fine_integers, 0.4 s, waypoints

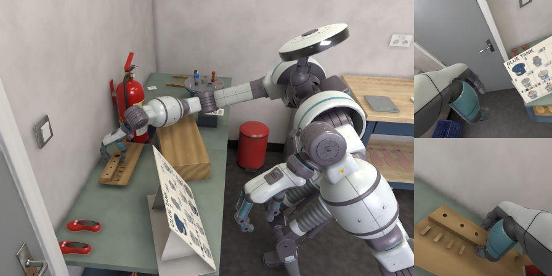R 924 -106 47, 0 0 -100, 99 -16 0, 41, tips 22 27 153, 30 89 155, 6 89 155. L 417 593 383, 0 0 -100, -97 -26 0, 40, tips 21 -27 153, 30 -88 155, 6 -88 154. Base. Camera 605 1150 1006, -7 -83 -56, -100 7 3
92432,-10553,4719,-23896,-20383,-73,4142,2187,2719,15326,3027,8867,15465,640,8934,15489,41747,59320,38286,-24878,19152,1,4035,2110,-2746,15323,2971,-8827,15452,598,-8815,15434,0,0,0

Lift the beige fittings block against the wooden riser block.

92398,-10564,16303,-23894,-20383,-60,2643,2568,6607,14010,2911,6234,14737,675,7400,15017,41719,59298,38295,-24876,19151,-3,4063,2102,-2699,15323,2968,-8843,15455,601,-8818,15430,-5,-9,0
